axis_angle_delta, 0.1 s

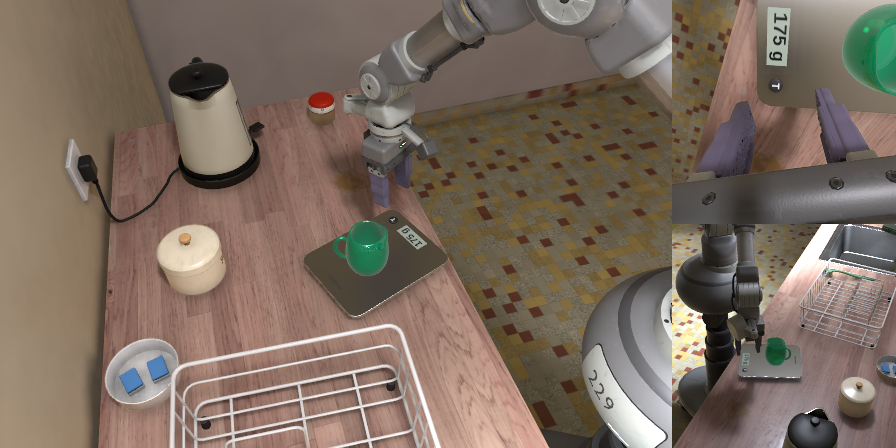R 323 -440 111, -3 6 -100, 85 53 0, 54. Camera 591 232 774, -16 -68 -72, -96 28 -5

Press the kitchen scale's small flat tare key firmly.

position: -0.8 -1.0 -4.0; rotation: -0.85 -0.53 -0.01 2.5; gripper: 1.4
